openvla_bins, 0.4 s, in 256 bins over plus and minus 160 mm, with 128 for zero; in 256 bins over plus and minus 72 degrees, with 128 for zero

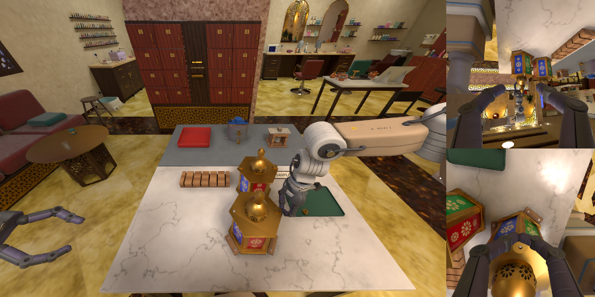R 218 221 539, -5 78 63, 9 63 -77, 0, tips 0 -10 145, 0 4 144. L -367 205 356, 79 31 53, -26 -61 75, 49, tips 0 33 146, 0 -32 147. Base. Camera 703, 0 -78 -63

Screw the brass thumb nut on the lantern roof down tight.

127 131 125 126 163 156 19 128 125 128 128 133 129 127 128 128 128 128 128 100 128 128 128 128 128 128 128 128 128
